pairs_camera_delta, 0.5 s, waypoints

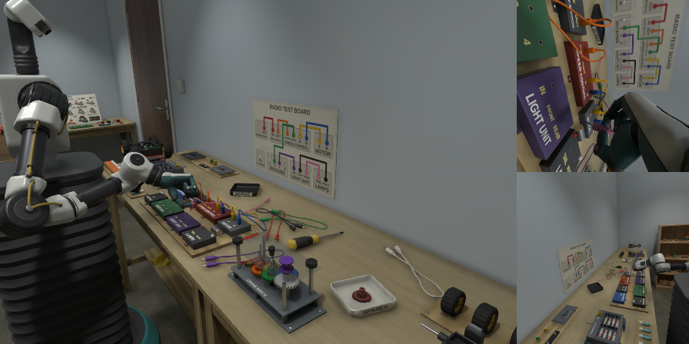R -201 109 1098, 61 77 -19, 63 -32 71, 0, tips 17 36 105, 19 56 107, 6 46 62, -10 43 56, -22 42 50. Base. Camera 533, -3 -95 -31

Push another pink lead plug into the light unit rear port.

position x=-5 y=+24 z=+1 rotation rx=-0.3 ry=-0.3 rz=+0.4 grip=+1 thumb thumb_x=+2 thumb_y=+10 thumb_z=-5 index index_x=+2 index_y=-10 index_z=-7 middle middle_x=+0 middle_y=+0 middle_z=-1 ring ring_x=-1 ring_y=+0 ring_z=-1 little little_x=+0 little_y=+0 little_z=+0 | base forward=+0 left=+0 turn_left=+0.0
